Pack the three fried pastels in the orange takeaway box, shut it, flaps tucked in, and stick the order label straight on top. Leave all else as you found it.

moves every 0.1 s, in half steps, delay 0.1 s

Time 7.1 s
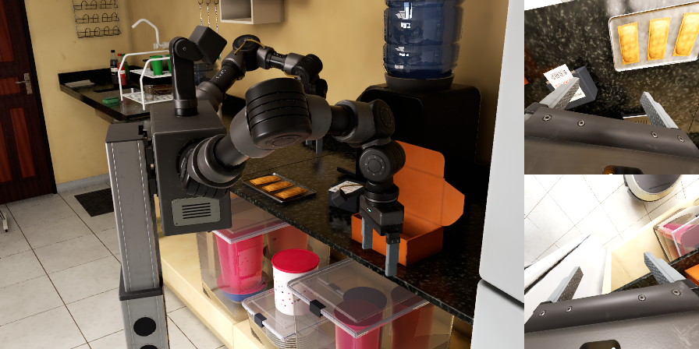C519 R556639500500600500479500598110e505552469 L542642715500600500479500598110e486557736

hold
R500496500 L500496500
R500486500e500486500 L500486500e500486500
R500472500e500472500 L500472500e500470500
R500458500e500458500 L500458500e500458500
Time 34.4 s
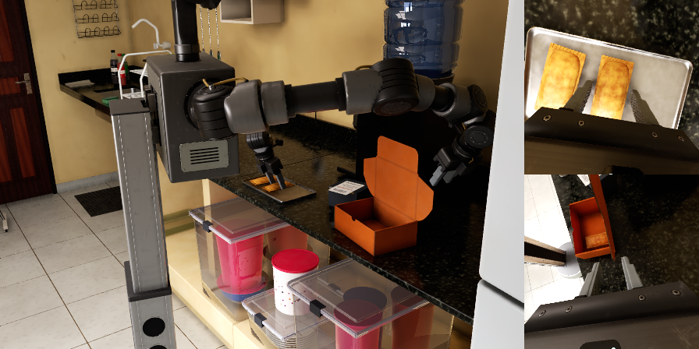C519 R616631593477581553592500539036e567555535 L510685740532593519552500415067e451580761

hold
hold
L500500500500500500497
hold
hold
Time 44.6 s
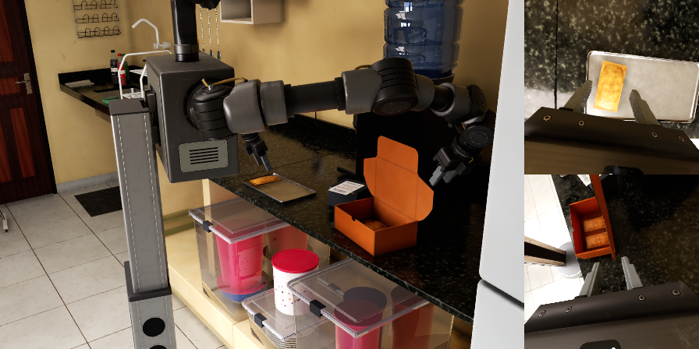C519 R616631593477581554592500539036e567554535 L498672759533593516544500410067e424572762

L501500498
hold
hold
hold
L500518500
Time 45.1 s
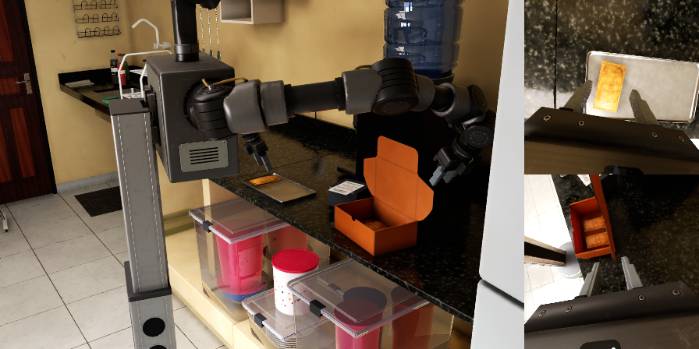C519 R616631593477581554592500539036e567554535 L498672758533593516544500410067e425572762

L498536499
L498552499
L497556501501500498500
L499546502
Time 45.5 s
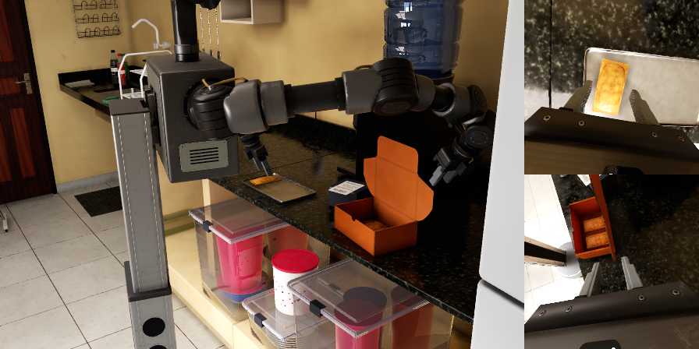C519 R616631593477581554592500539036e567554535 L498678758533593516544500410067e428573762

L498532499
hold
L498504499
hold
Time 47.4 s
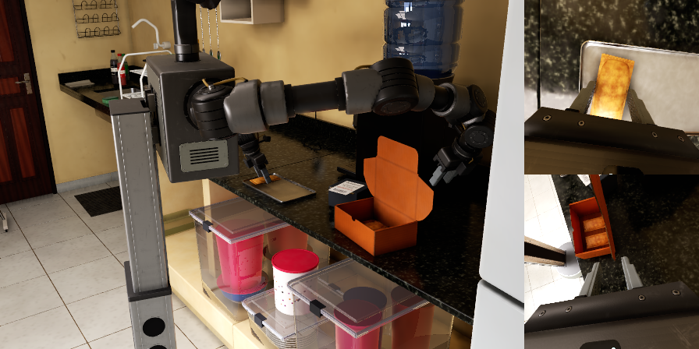C519 R616631593477581554592500539036e567554535 L498685759534593517544500410056e431576762

L499422497500504500500
L503406490500506500500
L512404477500508500500
L531424451
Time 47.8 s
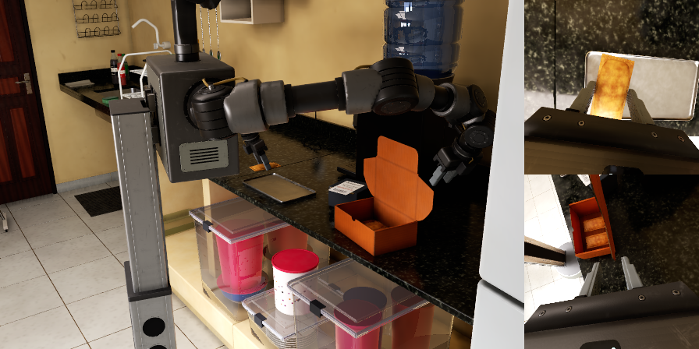C519 R616631593477581554592500540036e567554535 L498669757535592516541500409056e423572762

L552458421
L570488397501502503500e623496508
L577500387e652496501
L577502385e664498487
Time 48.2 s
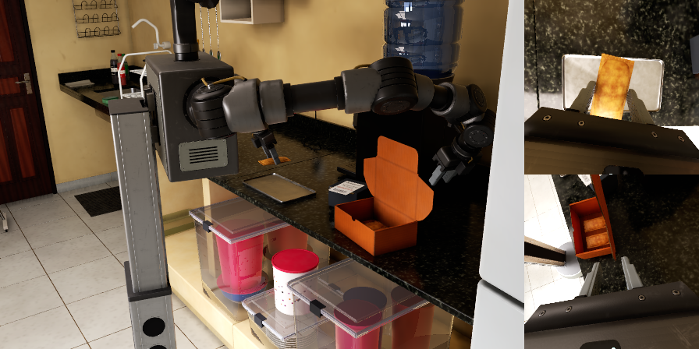C519 R616631593477581553592500539036e567554535 L509661740535593515539500408056e435570763

L572500384e668500471
L573498383e673498453
L573500383e672498432
L572502384e662496420
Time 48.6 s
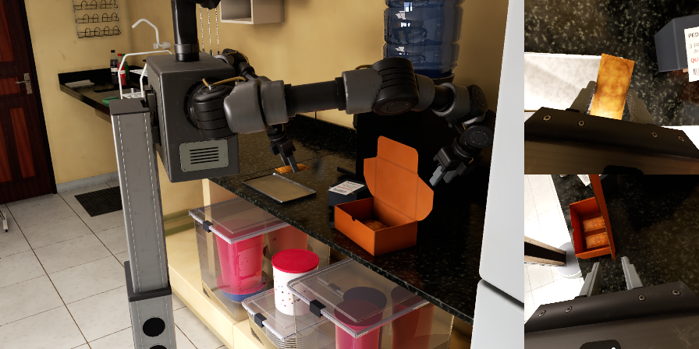C519 R616631593477581553592500539036e567554535 L524661716535593515539501408056e470570757

L574502385e647498405
L574502385e632498399
L575502384e618500391
L572500384e603494385
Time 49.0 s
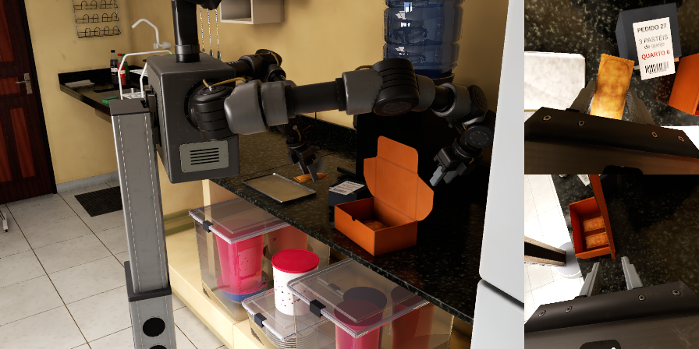C519 R616631593477581553592500539036e567554535 L540662692534593515539501408056e501569737

L569500385e592480377
L571500386e578484378
L573500387e563498384
L575500384e551508385
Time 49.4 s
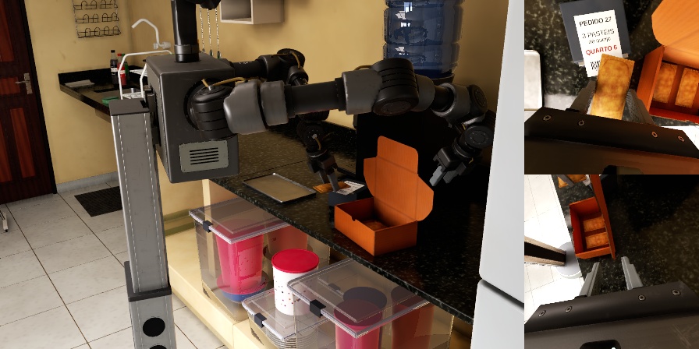C519 R616631593477581554592500539036e567554535 L555662668534593515539501408056e520567712

L574500385e543508384
L572502384e534510379
L571500386
L564500398
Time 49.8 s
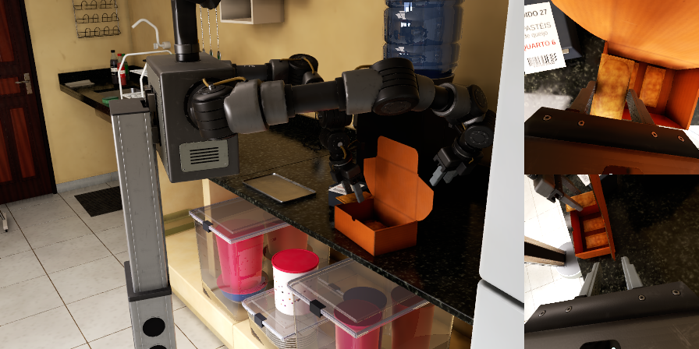C519 R616631593477581554592500539036e567554535 L571663644534593515539501408056e530569687

L550500420
L531500451
L515498481
hold
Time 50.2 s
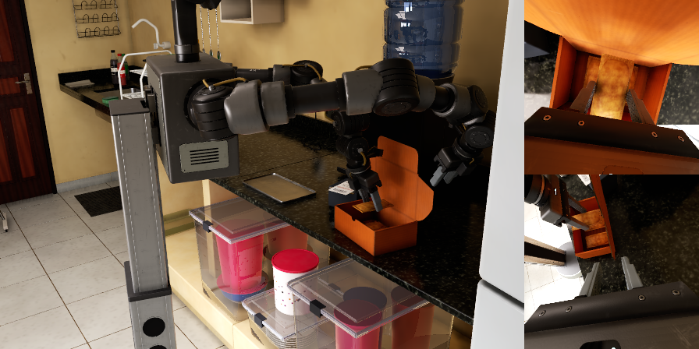C519 R616631592477581554592500539036e567554535 L580663629534593516539501408056e531571668

hold
hold
L500500500
hold
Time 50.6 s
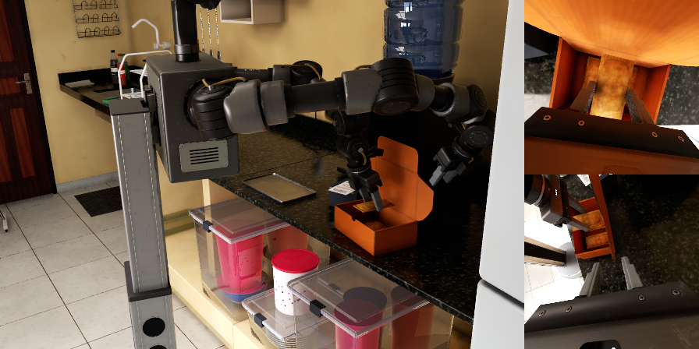C519 R616631593477581553592500539036e567554535 L580663630534593515539501408056e531572667

L502510501
L506526506498500499500
L508548507
L509570505
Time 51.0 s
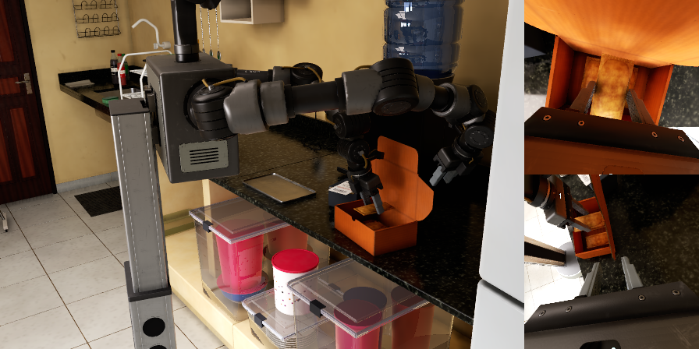C519 R616631593477581554592500539036e567554535 L581666630534593515539500408056e531573667

L504574500
L500560500
L500540500
L500524500
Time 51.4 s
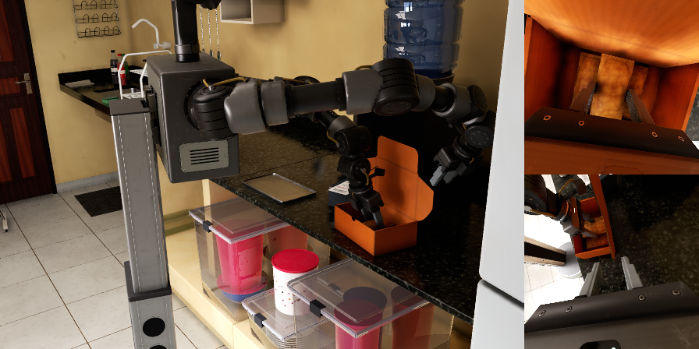C519 R616631593477581554592500539036e567554535 L582680630534593515539500408056e530583665

L497512501
hold
L500500500
hold
hold
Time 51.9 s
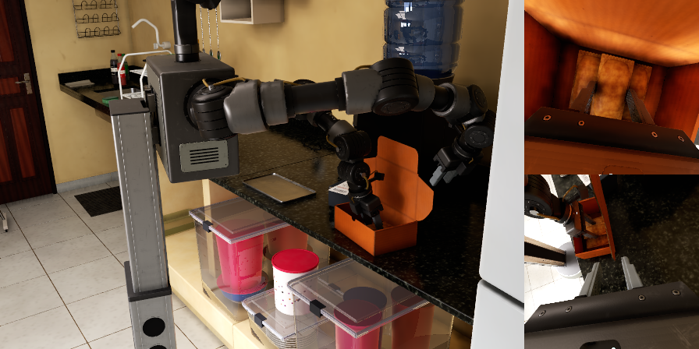C519 R616631593477581554592500539036e567554535 L582682631535593515539500408056e530586664

hold
hold
L497498501
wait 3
L500498500500500500511
hold
L499496502
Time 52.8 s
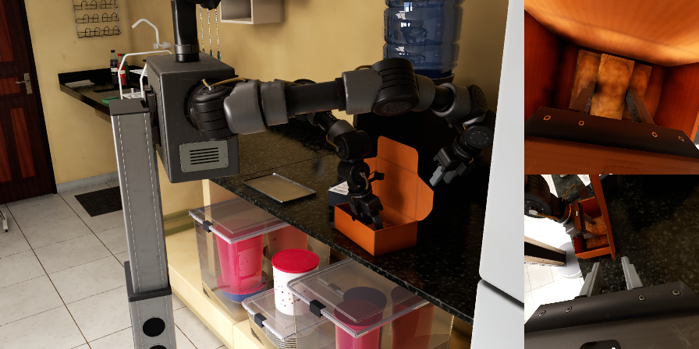C519 R616631593477581554592500539036e567554535 L581682630535593515539500408056e530586664

L497492501
L498474499
L496450498
L491418500500502500500
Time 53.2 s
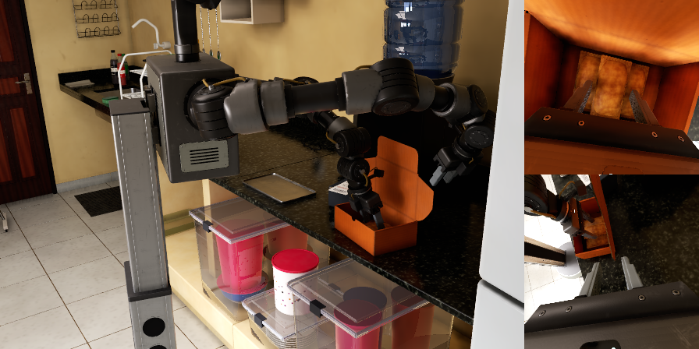C519 R616631593477581554592500539036e567554535 L581678630535593514539500408067e530584665

L485396506500508500500e509416534
L480402528498530499500e503414579
L472418551496552498500
L465430568495570497500
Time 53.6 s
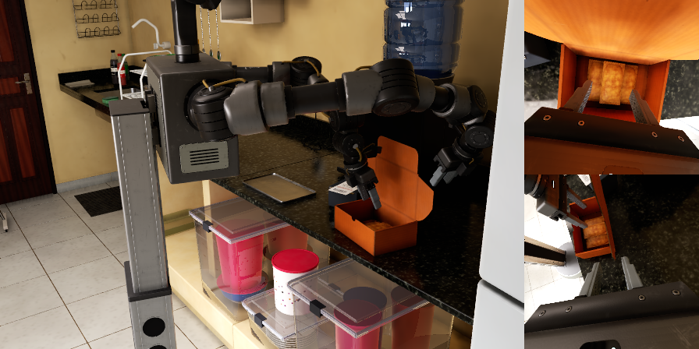C519 R616631592477581554592500539036e567555535 L578659633537592509526499403067e531569674

L462436575492578498500
L460438578490580497500
L459440576491580495500
L463440576492582493500
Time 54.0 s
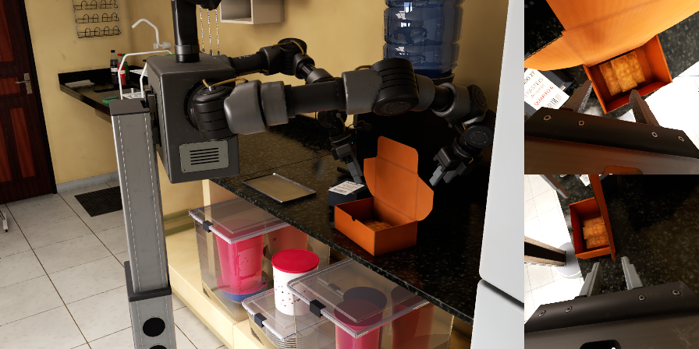C519 R616631593477581553592501540036e567555535 L571646649538591483473494404067e523558707

L471442578491582491500e410468619
L486448584490580485500e414478599
L505454587488578480500
L529468584488566480500
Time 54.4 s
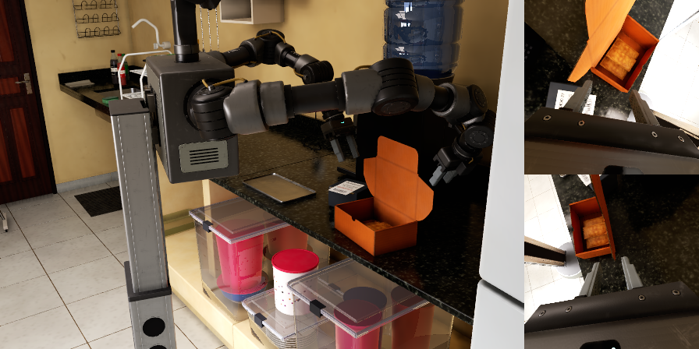C519 R616631593477581554592500539036e567554535 L566634665529586459424494435067e505552731

L548484574489550483500
L558500552494528490500
L553510531
L534508512
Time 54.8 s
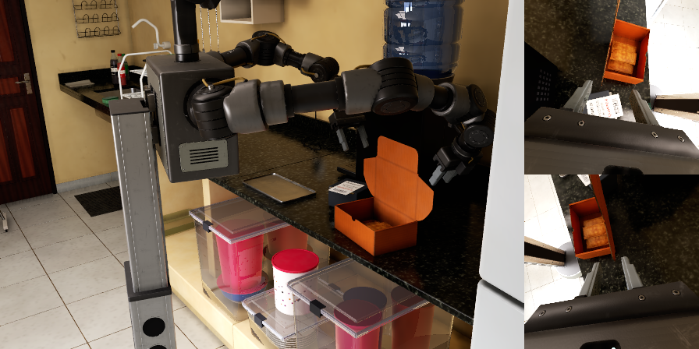C519 R616631593477581553592500539036e567554535 L576632679523581446408500461067e501553736

hold
hold
hold
hold
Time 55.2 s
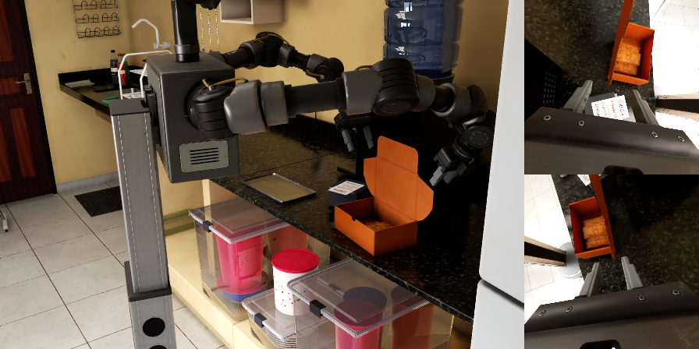C519 R616631593477581554592500539036e567554535 L578632680523581446408500461067e504554734

hold
hold
L504502497
hold
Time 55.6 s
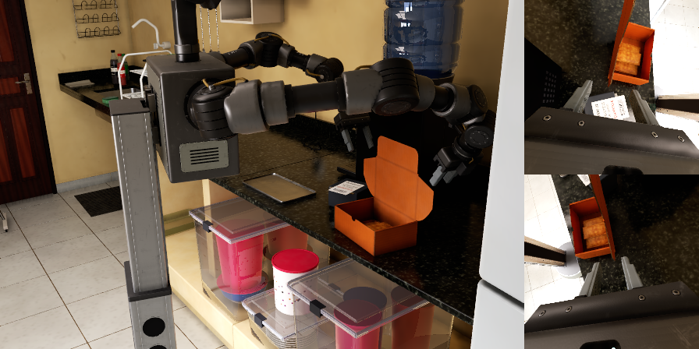C519 R616631593477581554592500539036e567554535 L579633680523581446408500461067e503554734

hold
hold
R497512510 L505514491501500498469
R492526519 L509528480
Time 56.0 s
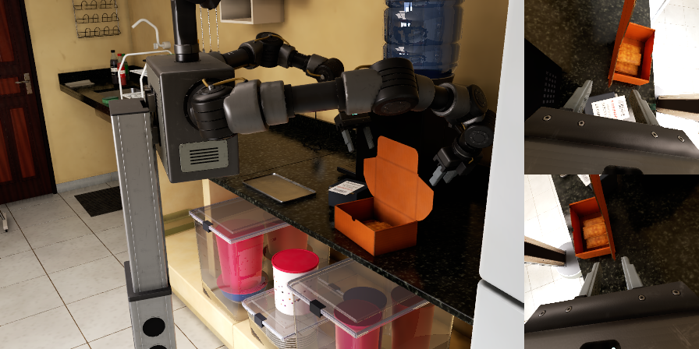C519 R616631593477581554592500539036e567554535 L579633679523581446408500461067e504554734

R490538527 L514542471
R490540527 L515544469498500499500
R488538526 L512538474
R489532524 L507526483
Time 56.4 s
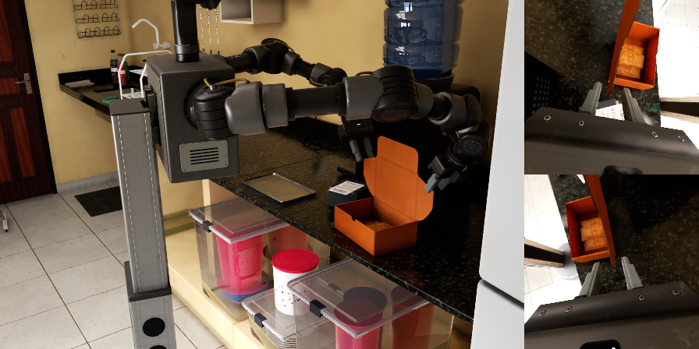C519 R614639598477581553592501539036e568559537 L582641674523581446408500461036e508560730

R490524518 L503512490
R493516512
R497506505
hold
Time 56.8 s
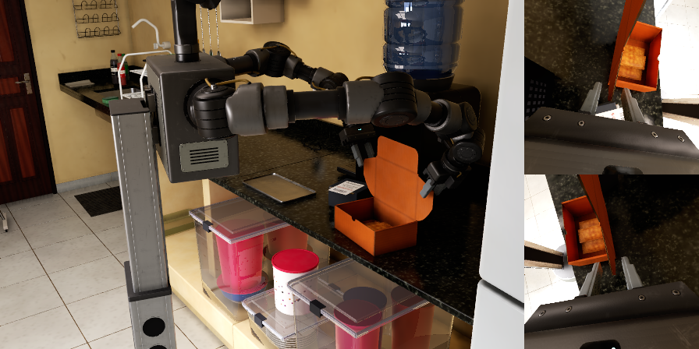C519 R612644602477581553592500540036e568562539 L582644672524581446408501461036e509562729

hold
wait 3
R499500502 L499498502
L498498504
hold
